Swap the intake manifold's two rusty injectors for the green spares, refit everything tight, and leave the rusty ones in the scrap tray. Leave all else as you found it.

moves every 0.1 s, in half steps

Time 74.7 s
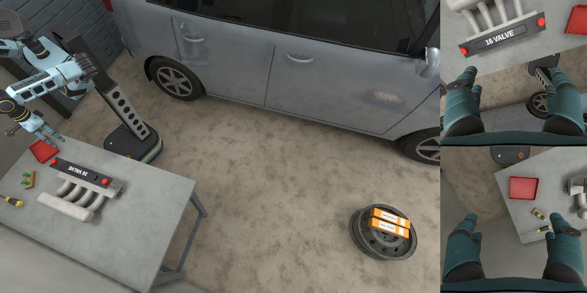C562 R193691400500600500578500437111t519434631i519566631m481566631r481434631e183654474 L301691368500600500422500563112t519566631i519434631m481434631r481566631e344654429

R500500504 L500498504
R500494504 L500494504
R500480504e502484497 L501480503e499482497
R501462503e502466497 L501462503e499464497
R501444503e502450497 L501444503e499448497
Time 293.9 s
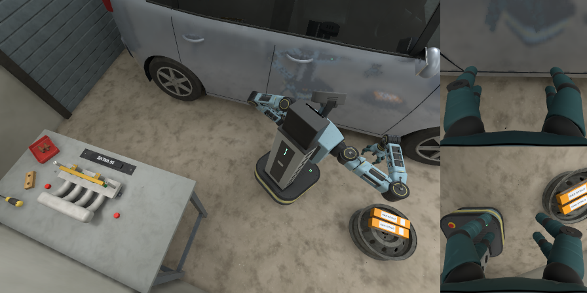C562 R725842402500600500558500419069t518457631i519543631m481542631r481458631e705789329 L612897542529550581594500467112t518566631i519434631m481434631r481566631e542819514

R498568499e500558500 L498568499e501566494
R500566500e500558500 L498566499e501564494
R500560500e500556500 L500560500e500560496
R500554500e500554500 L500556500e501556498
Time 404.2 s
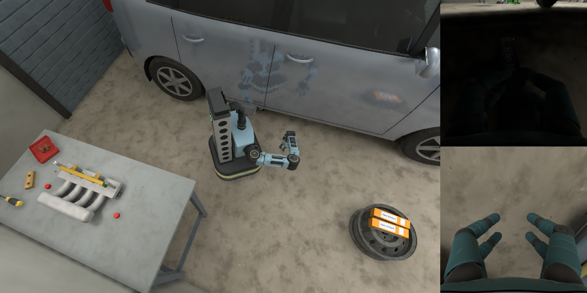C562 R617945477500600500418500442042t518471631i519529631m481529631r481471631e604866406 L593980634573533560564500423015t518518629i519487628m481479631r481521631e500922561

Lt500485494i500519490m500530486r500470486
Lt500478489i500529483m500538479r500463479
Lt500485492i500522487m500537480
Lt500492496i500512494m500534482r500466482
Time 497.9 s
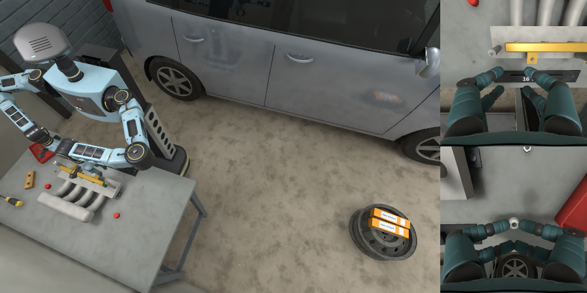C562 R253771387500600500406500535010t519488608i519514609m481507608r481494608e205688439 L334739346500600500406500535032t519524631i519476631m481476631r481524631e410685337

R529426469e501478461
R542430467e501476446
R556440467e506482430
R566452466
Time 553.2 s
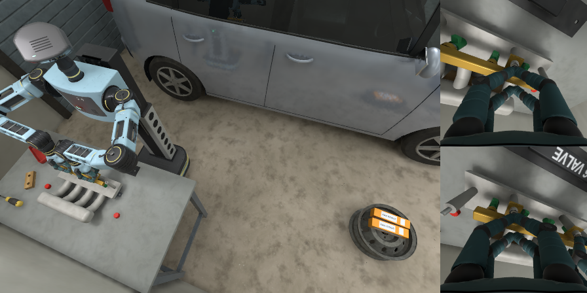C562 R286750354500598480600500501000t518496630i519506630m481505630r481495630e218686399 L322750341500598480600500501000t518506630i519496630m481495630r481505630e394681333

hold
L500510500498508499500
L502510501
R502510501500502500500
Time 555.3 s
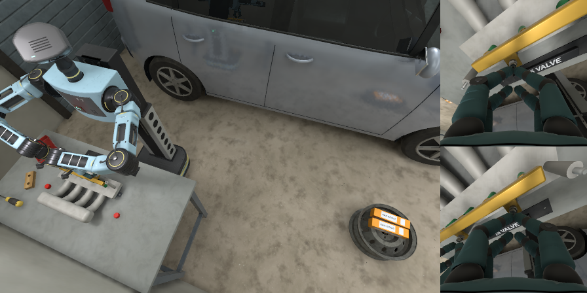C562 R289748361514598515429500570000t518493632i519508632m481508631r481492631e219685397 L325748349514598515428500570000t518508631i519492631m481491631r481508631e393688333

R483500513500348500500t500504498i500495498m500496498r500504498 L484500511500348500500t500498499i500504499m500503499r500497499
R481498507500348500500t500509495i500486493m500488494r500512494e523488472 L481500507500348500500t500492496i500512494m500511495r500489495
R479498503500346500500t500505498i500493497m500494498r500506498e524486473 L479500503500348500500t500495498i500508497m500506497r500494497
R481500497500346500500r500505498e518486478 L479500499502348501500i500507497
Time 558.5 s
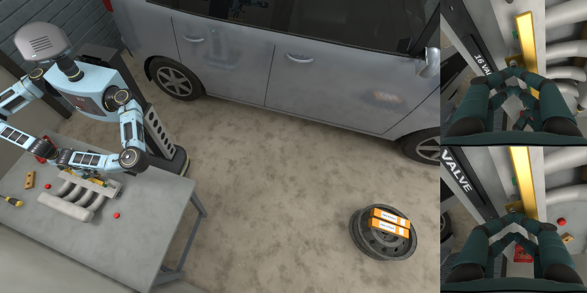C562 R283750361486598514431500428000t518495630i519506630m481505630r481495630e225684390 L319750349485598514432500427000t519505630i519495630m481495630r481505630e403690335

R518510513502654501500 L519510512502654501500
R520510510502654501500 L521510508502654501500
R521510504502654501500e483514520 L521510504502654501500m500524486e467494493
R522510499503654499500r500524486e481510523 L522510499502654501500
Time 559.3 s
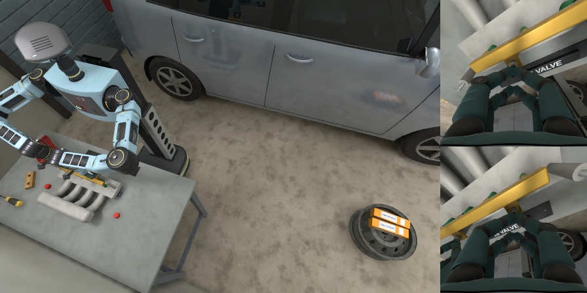C562 R290750361516598511443501582000t518495630i519506630m481505630r481495630e219688398 L326750348516598511442500582000t519505630i519495630m481495630r481505631e393687333

R506510483504654498500 L507510481501654498500
R503510481501654498500 L504510479501654498500
R497510482501654498500e489504517 L497510479499654497500r500476485
R493510481501654498500e494504510 L494510480500654496500e494480499
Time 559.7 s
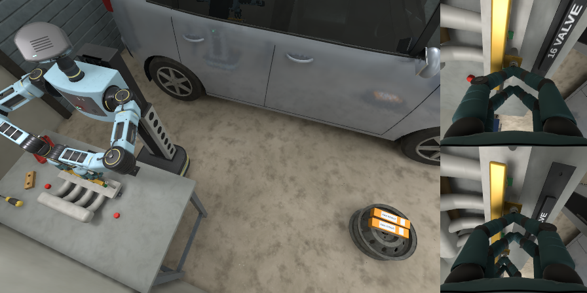C562 R291750357519598494528501596000t518495630i519506630m481505630r481495630e217688401 L327750344518598494526501597000t518505630i519495630m481495630r481505631e390685333

R489510484500654496500e496504507 L487510483499654497500
R485510486499654497500 L483510485499654497500
R482510491499654497500 L481510488499656497500
R480510494499654497500 L478510493499656497500
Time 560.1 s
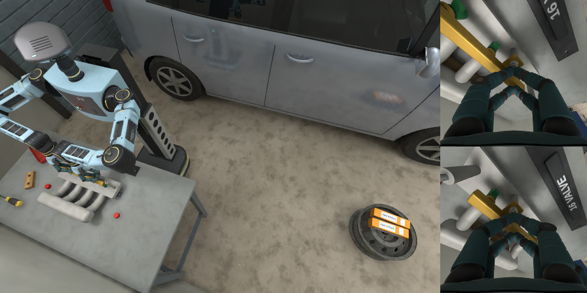C562 R288750354507598481592501540000t518495630i519506630m481505630r481495630e217689401 L324750341507598482591501540000t518505630i519495630m481495630r481505631e392681333

R482510498499628497500 L481510497497628498500
R488510500498582499500 L488510500498580499500
L494510501498538499500
hold
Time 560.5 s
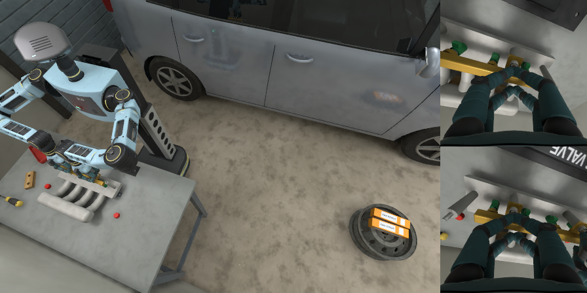C562 R286750354499598479600500495000t518495630i519506630m481505630r481495630e219691399 L322750341499598480600501496000t518505630i519495630m481495630r481505631e395680333

hold
hold
R499500502m500477486r500523486 L499500502m500523486
R502492501500494500500t501511494i500482490m500483491r500517490 L502492501500492500500t500489494i500518490m500517490r500483490
R508490503500452500500t501501498i500496497m500496497r500503497e494484506 L508490503500450500500t500499498i500504497m500503497r500497497
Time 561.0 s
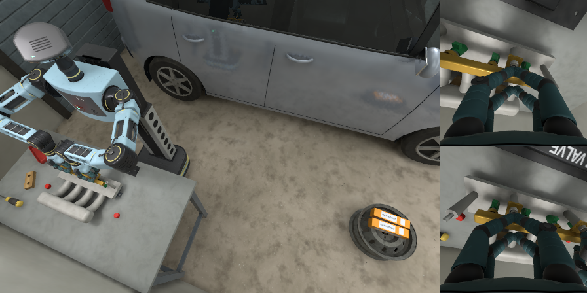C562 R286750353499598480600500495000t518495630i519506631m481505630r481495630e219691399 L322750340499598480600500496000t518505630i519495630m481495630r481505631e395680333

R516490505500404500500t500493500i500506500m500506500r500493500 L514490504500404500500t500507500i500494500m500494500r500507500
R520494510498368499500t500493501i500507501m500507501r500493501 L518494509498368499500t500507501i500493501m500493501r500507501
R520498513498354499500i500506501 L519498514498354499500r500506501
R517500515498350499500 L515500517498348499500
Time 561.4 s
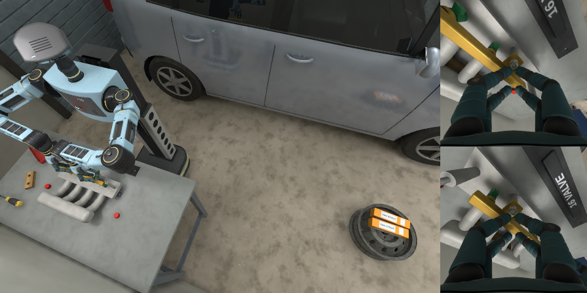C562 R289749355511598483583500556006t519489631i519511631m481511631r481489631e217689402 L325749342511598483583500556006t518512631i519489631m481489631r481511631e391681333

R513500517500348500500t500499500 L514500518500348500500e487512499
R509500520500348500500e504490493 L512500519500348500500i500499500
R508500521500346500500 L507500523500348500500
R502498523500346500500 L501500524500348500500
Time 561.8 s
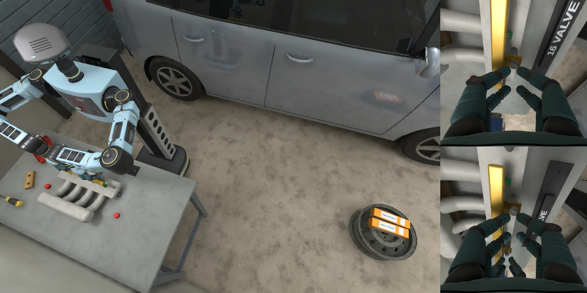C562 R291749358520598498510500599009t519488631i519513631m481512631r481488631e217688401 L326749345520598498509500600009t518513631i519488631m481488631r481513631e390683332

R500500523501346498500t500505500i500495500m500495500r500505500 L498500522500346500500t500495500i500505500m500505500r500495500
R493500522501348498500 L492500521500346500500
R490500520501348498500t500505500i500495500m500495500r500506500 L488500519500348500500t500495500i500505500m500505500r500495500
R485500517500348500500t500505500i500495500m500495500r500505500 L486500515500348500500t500495500i500505500m500505500r500495500
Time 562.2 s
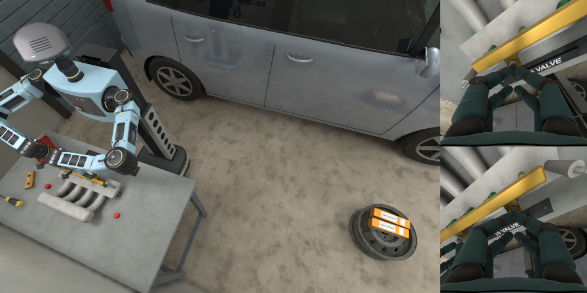C562 R290749362515598515429500571000t519492631i519509631m481508631r481492631e220688397 L325749349514598515428500569000t518508631i519492631m481492631r481509631e393686333

R481498512498346499500t500502499i500496498m500496498r500504498 L483500513502348501500t500497499i500504498m500504498r500496498
R479500508500346500500t500508496i500487494m500487494r500512494e523488472 L481500507502348501500t500492496i500513494m500512494r500488494
R479500503500346500500t500509496i500486493m500486493r500514493e521484473 L480500502502348501500t500491495i500514493m500514493r500486493
R481500497500348500500t500503499i500495498m500494498r500506498 L481500497503346499500t500497499i500506498m500505498r500495498e533502507
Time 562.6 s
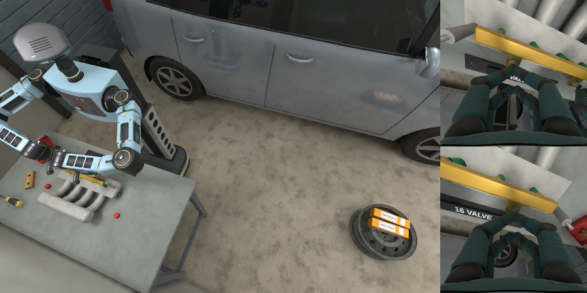C562 R286749363498598521401500489000t519495630i519506631m481506631r481494631e223686393 L321749350497598520401499489000t518505630i519494631m481494630r481506630e399688334

R483498494500348500500 L481498493503346499500e529500506
R483498489500348500500m500495498r500505498 L483498489500348500500i500505498e523494505
R485500486500348500500m500495498 L485498486500348500500t500497499m500504498
R489500484500348500500t500502499 L489500484500348500500
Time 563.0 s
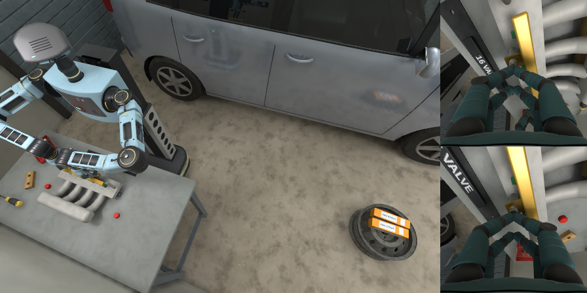C562 R282749361483598511445500416000t519494631i519507631m481506631r481494631e225684390 L318749348483598511446500416000t518506631i519494631m481494631r481506631e404688335

R493498481500346500500i500496498 L495500482502346501500t500497499r500496498
R498498480499346502500r500505498 L500500481502346501500
R503500481499348502500 L504498482500346500500
R509500482500348500500m500496498r500504498 L508498484500348500500t500498498e477504495
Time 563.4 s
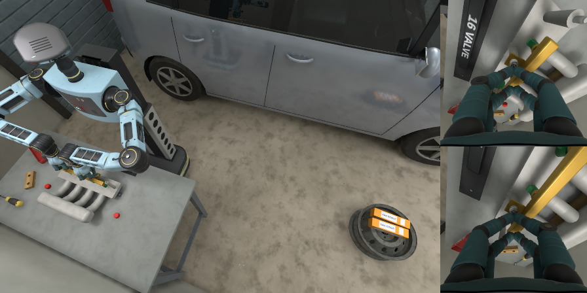C562 R282749357480598494530500405000t519494631i519507631m481506631r481494631e224681392 L318749344481598494531500405000t518506631i519494631m481494631r481506631e404689335

R511500486500356500500 L510500485499356502500i500504497
R509498489500396500500 L508500491499396502500i500504498
Lm500504498
Rt500502499 L503498499500478500500
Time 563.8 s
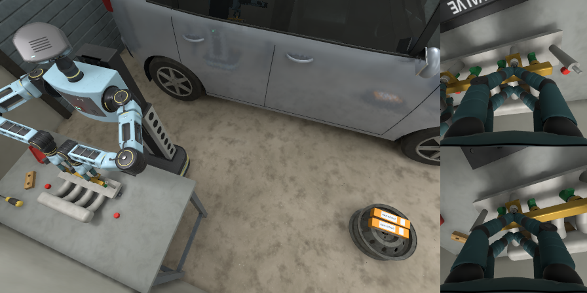C562 R283749354488598483582500443000t519494631i519507631m481507631r481494631e222680394 L319749341488598483583500444000t518507630i519494631m481494630r481507631e400690335

R503500502500494500500
hold
hold
Rm500496498r500504498 Lm500503498
R501504503 L501506503
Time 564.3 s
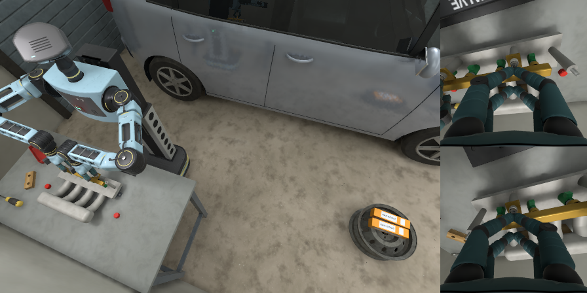C562 R284749354489598483584500445000t519494631i519507631m481507631r481494631e222680394 L319749341489598483584500446000t518507630i519494631m481494630r481506631e400690334

R501514503 L501516503
R497518505500526500500t500502499 L500518504500528500500r500497498
R492512509500574500500 L494514510500574500500m500504499
R489510514500618500500t500507497i500489495m500489494r500511494 L490510515500618500500t500495499i500508497m500508497r500493497e524490503
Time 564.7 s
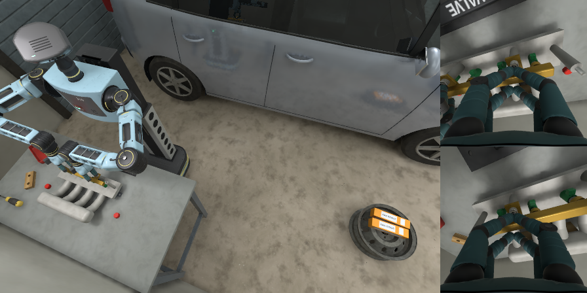C562 R283750355487598485575500434000t518494630i519506630m481507631r481494631e222681394 L319750342486598484575500434000t518506630i519494631m481493630r481506630e401690335

R488510519500642500500t500513493i500480489m500480488r500520488e521514478 L491510518500642500500t500489496i500517491m500517492r500483492
R493508522501650503500t500516491i500476486m500476485r500524485e517514480 L494510520500650500500t500484492i500524485m500524486r500476486
R497508524501654503500t500515492 L498510522500652500500
R501508524501654503500 L502510523499654502500i500524486
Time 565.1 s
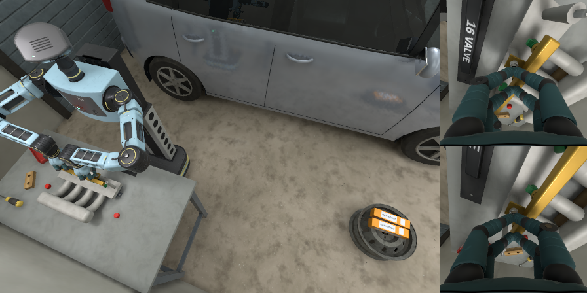C562 R282750358480598500501500400000t518495630i519506630m481505630r481495630e225683391 L318750345480598500502500400000t518506630i519495630m481495630r481505630e404688335

R504508524501654503500 L507510523501654503500
R511508521502654501500t500516492m500476486r500524486 L511510521501654503500t501484492m500524486r500476486
R514508518502654501500 L514510518502654501500
R517508515502654501500 L518510513502654501500e468498494
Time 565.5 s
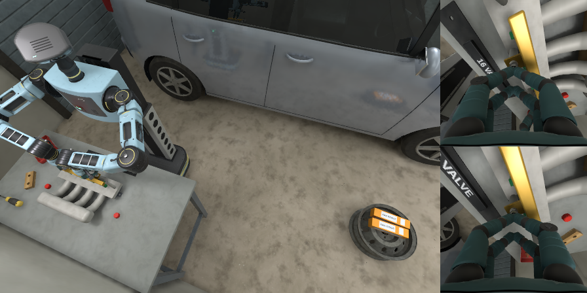C562 R283750362487598515423500436000t518495630i519506630m481505630r481495630e225687391 L319750349487598515424500435000t519506630i519495630m481495630r481505630e402688335

R519508512502654501500 L521510511502654501500t500484492
R519508507503654499500 L523510505502654501500
R521508501503654499500 L523510500503656499500
R520508498503654499500 L521510497501656498500
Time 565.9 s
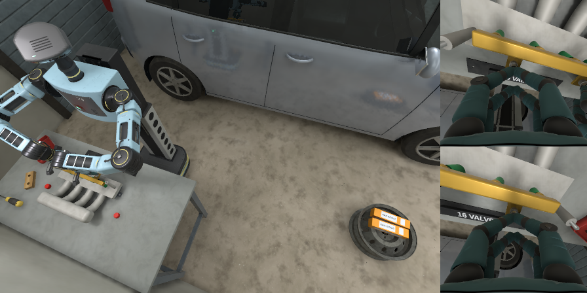C562 R287750363504598519402500518000t518495630i519506630m481505630r481495630e222689395 L323750350503598519402500518000t519506630i519495630m481495630r481505630e397687333

R519510493503654499500e481508526 L520510491501654498500
R516510489503656499500 L517510487501654498500i500525486
R511510486504656498500 L514510485502654497500
R508510484502654497500 L509510482502654497500e473484497
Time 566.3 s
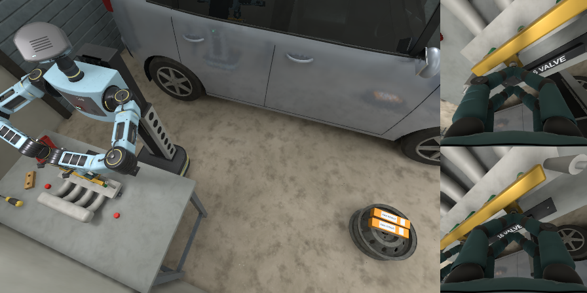C562 R290750360517598509452501588000t518495630i519506630m481505630r481495630e218690399 L326750348517598509452501588000t518505630i519494630m481495630r481505630e391685333

R504510482502654497500 L506510480502654497500
R500510481501654498500 L498510480502654497500
R495510482502654497500e495506511 L496510481502656497500
R490510482502654497500 L490510482499656497500
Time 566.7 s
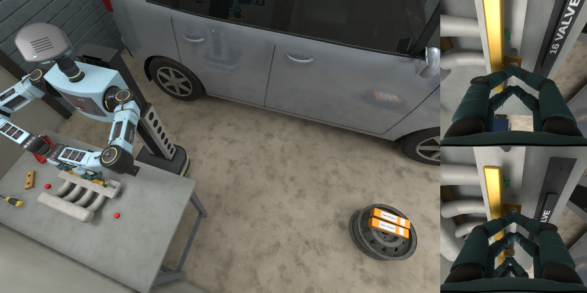C562 R290750356518598492538501593000t518495630i519506630m481505630r481495630e217691402 L326750344518598492537501593000t518505630i519494630m481495630r481505630e390682332

R485510486499654497500 L486510484499654497500
R483510489499656497500 L483510489499654497500
R481510493498656499500 L481510493499654497500
R483510497498628499500t501516492e512514484 L483510497499628497500
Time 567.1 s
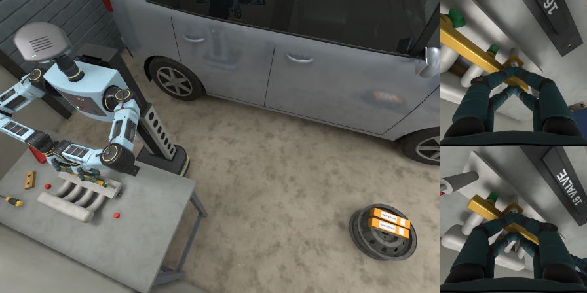C562 R288750354505598481596501529000t518495630i519506630m481505630r481495630e218693401 L323750341505598481595501530000t518506630i519495630m481495630r481505630e392679333

R489510498498582499500 L488510500498582499500
hold
R497510501
hold
